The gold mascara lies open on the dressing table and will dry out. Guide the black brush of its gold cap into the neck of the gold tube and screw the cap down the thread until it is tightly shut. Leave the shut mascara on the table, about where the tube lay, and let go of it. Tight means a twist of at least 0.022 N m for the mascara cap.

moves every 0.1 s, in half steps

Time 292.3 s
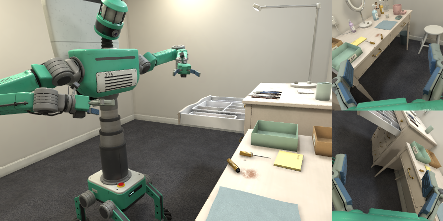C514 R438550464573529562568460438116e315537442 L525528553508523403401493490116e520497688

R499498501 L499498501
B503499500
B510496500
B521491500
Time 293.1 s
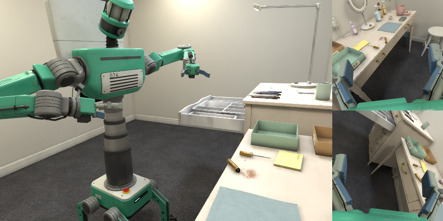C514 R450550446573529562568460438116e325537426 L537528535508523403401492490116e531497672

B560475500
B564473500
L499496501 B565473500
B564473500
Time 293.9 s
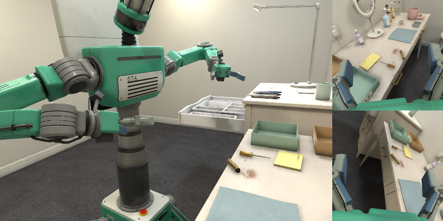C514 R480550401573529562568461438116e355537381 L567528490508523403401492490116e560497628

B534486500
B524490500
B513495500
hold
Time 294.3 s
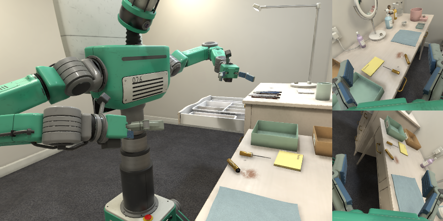C514 R485550393573529562568461438116e362537371 L572528482508523403401492490116e567498618

hold
hold
hold
hold
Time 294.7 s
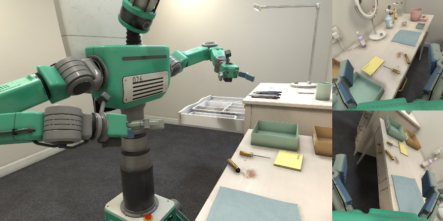C514 R485550394573529562568461438116e362537372 L572528483508523403401492490116e567497618

hold
hold
hold
R514504509496496504493 L517504495494492500493
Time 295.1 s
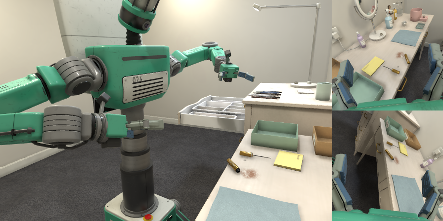C514 R485550394573529562568461438116e361537372 L572528483508522403401493490116e567497618

R529512514491492508486 L537514491490484501486
R546516521488490511500 L556524485487478504500
R550516523485488511500 L561526481484476503500e530542471
R555516526484488512487 L561530475481472506484e539528457
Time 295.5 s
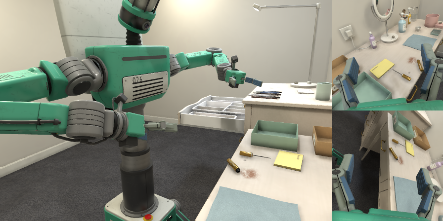C514 R494554398565540564576461448098e373522360 L583534478523514404404489475098e572506614

R562520528482488513500 L561538467481470509500e547524439
R566522529484486515494 L561546454482468513493e556526418
R568522531484486515500e642406470 L554556444488468519500e558522400
R568518531484486512493e641420484 L538556437496470522494
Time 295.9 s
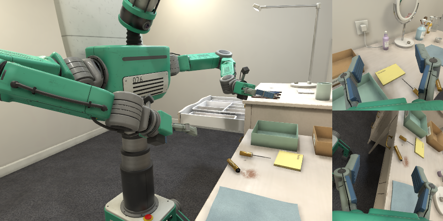C514 R509559403554554565584464460084e400499350 L596544468542508410413475457084e582511599

R569516532484488512500e635432495 L519558435506472524500
R566518532484488512493 L502560439514476528493
R568518531482486513500 L486556445521480527500
R566518532482486513493 L476552455525484526493
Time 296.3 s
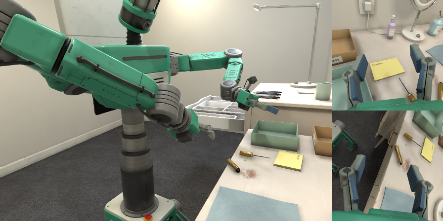C514 R523564409542566563591468473070e428486351 L596556455553526419427465441071e590510577

R566518532484486515500 L468550461530488524500
R566520532484486515493 L466546468531490523493
R566522529482486513500 L463540474531490520500
R564524529482486513494 L463540480531490520493
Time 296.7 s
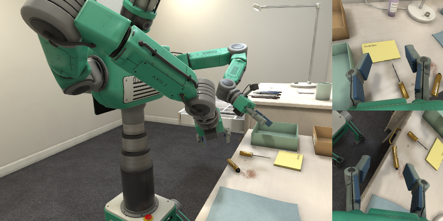C514 R537569415528577558596476486056e453479359 L589567449553550431437469429056e592504558

R558524526482486513500 L463538485534492520500
R554526524481486515493e595504555 L462536488534494520493
R548526521481486515500e588510556 L462534491534492518500
R541528519482486513493 L461536495534492518493
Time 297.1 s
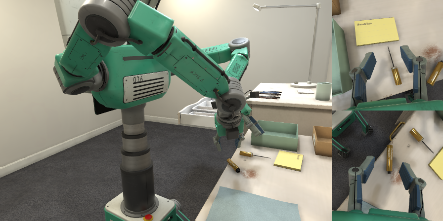C514 R549575420513586549599486499043e473479371 L581575446548572449445479419042e590498543

R534530518482484513500 L460536498536492516500
R526532514482486513500 L465532499536494516500
R519532510482486513500 L467530502535494515500
R511528503484488512500 L471526504529494512500
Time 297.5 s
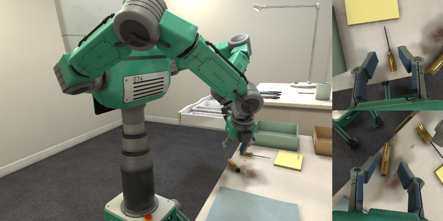C514 R554582422499592539599496511040e486482382 L575582446541586471451494413039e586495530

R504524502487490509500 L477520504522494510500
R499514501493494504500 L484512503514496506500
R499504501496498501500
L496498501
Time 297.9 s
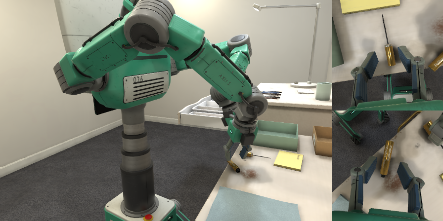C514 R554585422495594535599500515040e491483387 L572585447538590479453500412039e584496525

hold
hold
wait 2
R496494501 L499494501
hold
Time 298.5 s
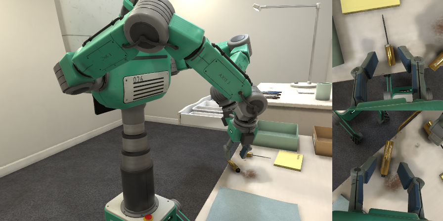C514 R554585422495594535599500515040e491483387 L572585447538590479453500412039e584496525

hold
hold
R497522500 L497522500501500499500
R497544500501498499500 L496544498
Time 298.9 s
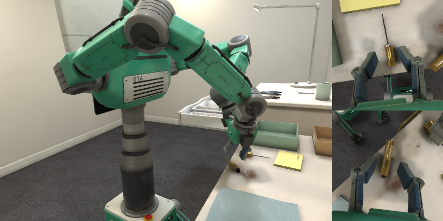C514 R554586422495594534599500515040e491483387 L572586447538590479453500412039e584496524

R497546500 L497546497
R499528499500500500460 L499528499500500500461
R497512503 L497512500
R497504503500500500500
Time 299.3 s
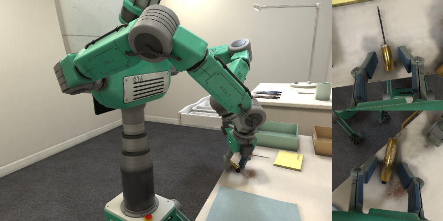C514 R554593422495594535599500515039e493488387 L572593446539590480453501412039e584501522

L499498501
L499498501
hold
hold
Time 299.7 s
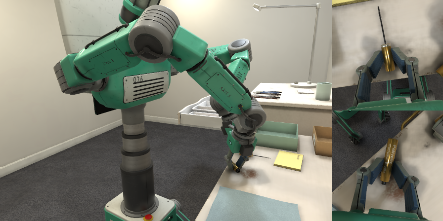C514 R554594422494593535599500516017e493489387 L572594446539590480453500412017e584501522

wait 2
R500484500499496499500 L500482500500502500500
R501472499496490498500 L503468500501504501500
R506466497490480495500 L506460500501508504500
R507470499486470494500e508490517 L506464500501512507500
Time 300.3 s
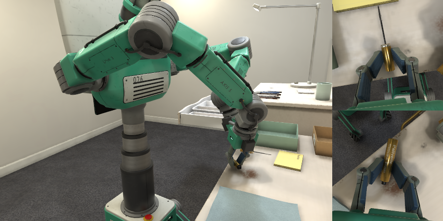C514 R555591422494594533598499520017e493486388 L572590446537590479451501413017e584498524

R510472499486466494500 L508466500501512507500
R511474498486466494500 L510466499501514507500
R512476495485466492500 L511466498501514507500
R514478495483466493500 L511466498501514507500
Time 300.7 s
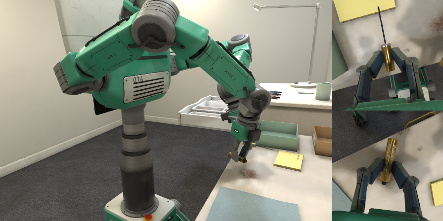C514 R557586421492597522590498543017e494482393 L574583446530592477443498418017e586495529

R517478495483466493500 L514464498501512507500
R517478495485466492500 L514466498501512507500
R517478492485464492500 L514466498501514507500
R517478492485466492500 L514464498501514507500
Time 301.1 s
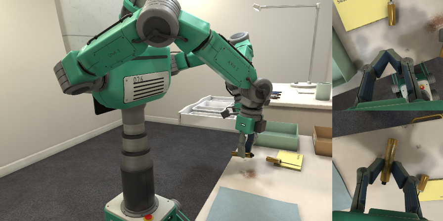C514 R561581420494600507574500567017e496479398 L578576445522594475435495425000e586492534

R510486496490480495500 L509476498
hold
R497498500
R494496487499496499500 L497498494499498499539
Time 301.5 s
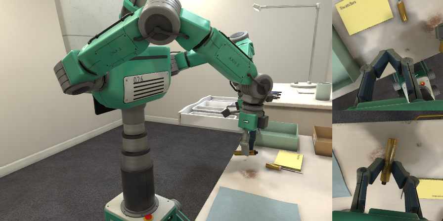C514 R563580419495600502568502573017e496478400 L580573445520595474432494427000e587491536

R485494460495488497500 L501502483499494496500
R474492429492480497500 L505510466499490493500
R469490405490472495500 L507516445498486489500
R467490403488470495500e466490453 L511520431495482486500
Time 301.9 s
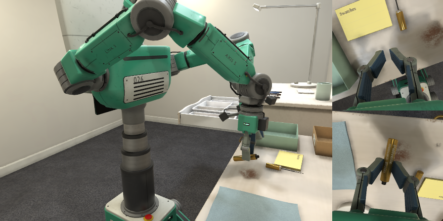C514 R560579410497600498560504580017e492475395 L581575440524594475436496424011e585493528

R472492418488476495500 L513526419494476481500
R479494446492484497500 L513532424494474481500
R490496474 L508534449492478483500
L504528478494484487500
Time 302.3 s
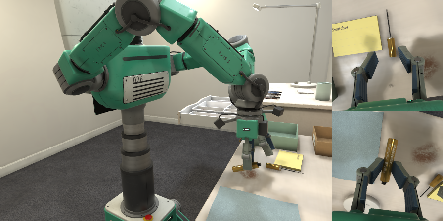C514 R555578394501600491547507588017e486473389 L584582424540589477450500413039e578498512

hold
L500500503
hold
L500498503500500500500
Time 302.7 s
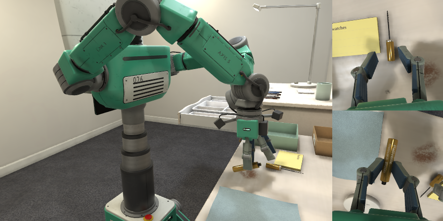C514 R555578394501600491547508588017e487473389 L584584423544587477453500412039e577499510

L499498501
hold
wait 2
R498496504
hold
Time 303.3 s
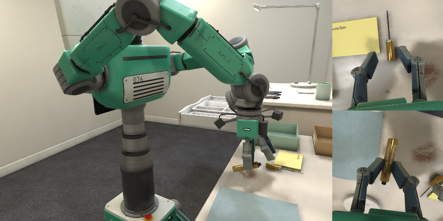C514 R555578394501600491547508588017e487473389 L584585423543587477453500412039e577499509

hold
hold
L499508501500508500500
L496522501500514500500
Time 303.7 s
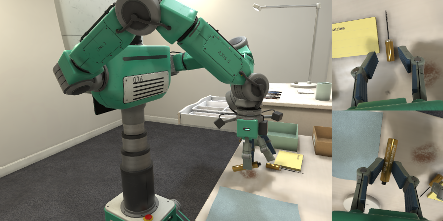C514 R555578395501600491547508588017e487473389 L584586423543587476450500413039e577499510

L494532503500514500500
L496532501500512500500
L497524503
L499516501499502501461
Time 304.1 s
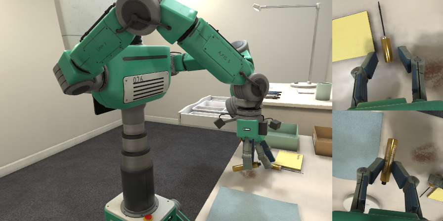C514 R555578394501600491547508588017e487473389 L583592423541587473444500417039e578503510

R499496501 L499506501
L500502503
hold
hold
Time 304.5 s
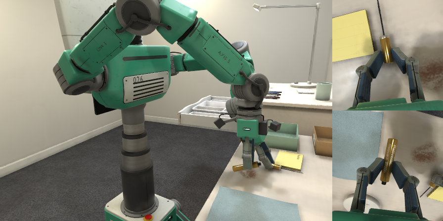C514 R555578394501600491547508588017e487473389 L583593423540587473444500417017e578504510

L499498501
hold
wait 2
R501490504497492497500 L497488503
R503484506495484494500 L497478503
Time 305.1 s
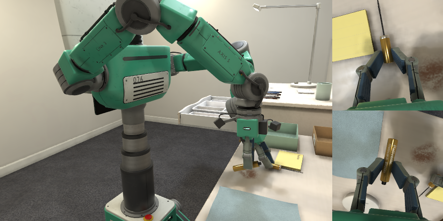C514 R556577395502599490544508589017e486473389 L583592423540587473444500417017e578504510

R505474509493476490500 L497462505503504503500
R508468509491470487500 L495450507504508507500
R511462509489468485500 L494440508505510512500
R511462512489468485500 L490438509505512514500
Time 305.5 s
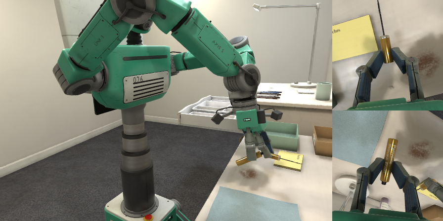C514 R558571396514598485526511596017e484467391 L582583424534590473440499420017e579498513

R511462512489468485500 L488432513506514516500
R511462512489468485500e483480499 L486430515509514516500
R512460511489466485500 L486424515509514516500
R512460511489466485500 L484422515506514516500
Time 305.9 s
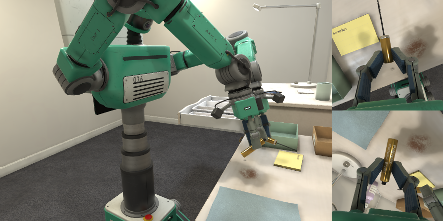C514 R560564398528594483504517599017e480461392 L580568426521595475432495427017e581492519

R512462511489468485500 L482420516506512516500
R511460512489468485500 L482420519508512515500
R511460509489468485500 L482418519509514516500
R509462510489466485500 L481418517509514516500
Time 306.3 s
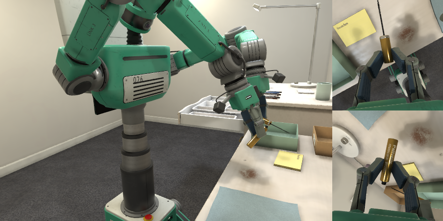C514 R563556400542589484483525595017e475456393 L576552430508597479426491433017e581486525

R511462512489466485500e481492490 L482418516508514515500
R511462512489468485500e481494488 L482420516506512516500
R512462511491468484500 L481422517506512516500
R509464510491468484500 L482426516508514515500
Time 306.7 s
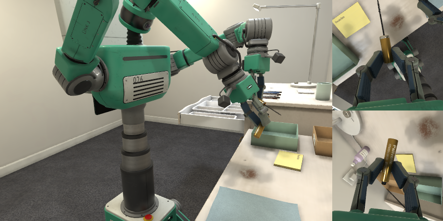C514 R566549403554583489464534587017e470453392 L572536433495598483422486440017e581482527

R508466512489466485500 L484430515508514515500
R507466510489466485500 L482434513509514516500
R507468510489468485500 L484438512509514516500
R507470510489468485500 L484442509508514515500
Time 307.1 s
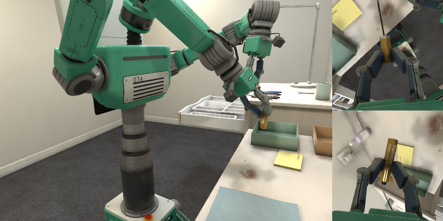C514 R568543404564577497449545573017e466451391 L569523436483598490418480447017e579479526

R505472512489466485500e486506478 L485450508506512516500
R504474513489466485500e486510475 L487458506506512516500
R502476511489468485500 L489466502508514515500
R502478511491468484500 L490472501508514515500
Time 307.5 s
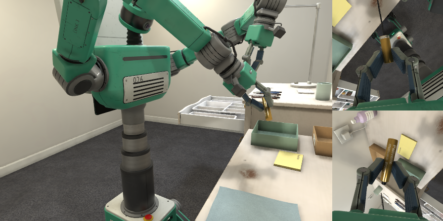C514 R569538407571570508439556556017e462451387 L567515436472596497415473454017e577478523

R501482510492470485500 L493482498508512515500
R498486510492472488500 L495490497506510513500
R500490508492478491500 L497496497504508510500
R498492507493486493500 L499498499503506506500
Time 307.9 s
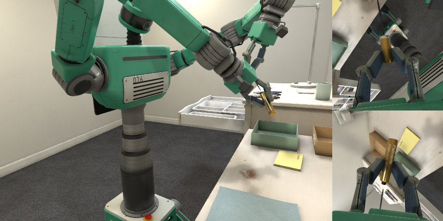C514 R569535408574565517435564541017e460451385 L567513435463593502415468458017e575480517

R497496505497492497500 L499498501503504503500
hold
hold
hold
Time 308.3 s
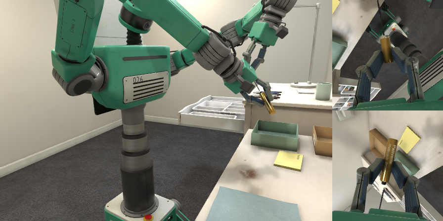C514 R569535408574564519434564539017e460451385 L567513435463593504415468459017e575481516

hold
L499498501
R498500504
R498500507
hold
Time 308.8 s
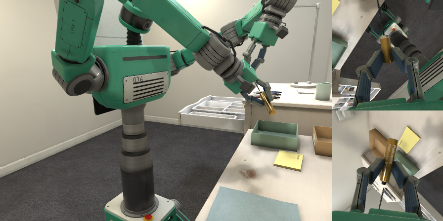C514 R569535408574564519434564539017e460451385 L567513435463593504415468459017e575481516

hold
hold
L500498500
L501500499500498500500
hold
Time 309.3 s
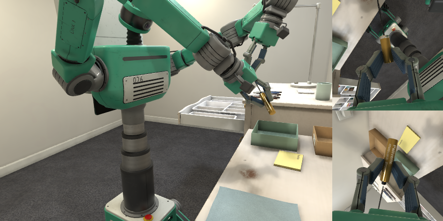C514 R569535408574564519434564539017e460451384 L567514435463593504415468458017e574481515

L499498501
hold
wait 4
L500498506
hold
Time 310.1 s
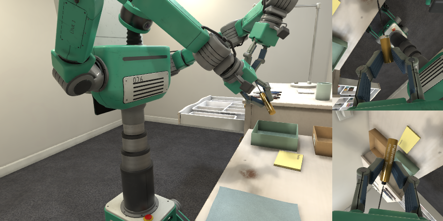C514 R569535408574564519434564539017e460451384 L567514435463593504415468458017e574481515

hold
hold
L497496500
L497498497501500499500
hold
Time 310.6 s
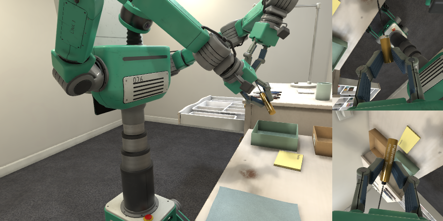C514 R569535408574564519434564539017e460451384 L567514434463593504415468458017e574481515

hold
hold
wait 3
L497498500
L499500499
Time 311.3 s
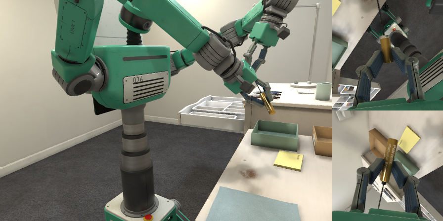C514 R569535408574564519434564539017e460451384 L567514434463593504415468458017e574481514

L499502496
L500502497
hold
hold
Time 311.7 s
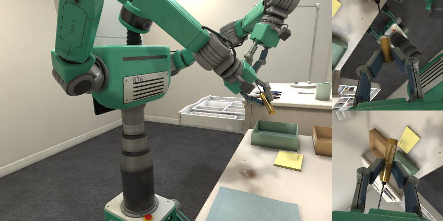C514 R569535408574564519434564539017e460451384 L567515433463593505415468458017e573481513

hold
L500504494
L501512486
L503520476
L503522470
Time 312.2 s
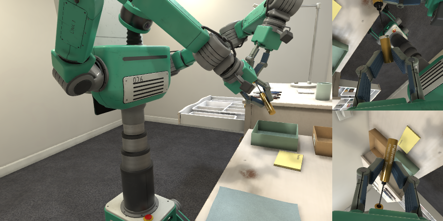C514 R569535408574564519434564539017e460451384 L568517430463593505415468458017e572483510

L505524469
L503522470
L504518478
L502512485
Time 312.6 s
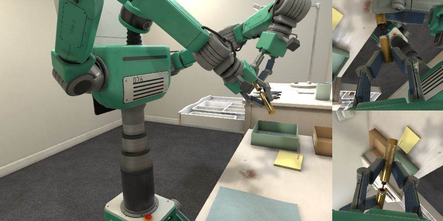C514 R569535408574564519434564539017e460451384 L569522423463593505415468458017e568486502

L500506494
hold
R498500504
hold
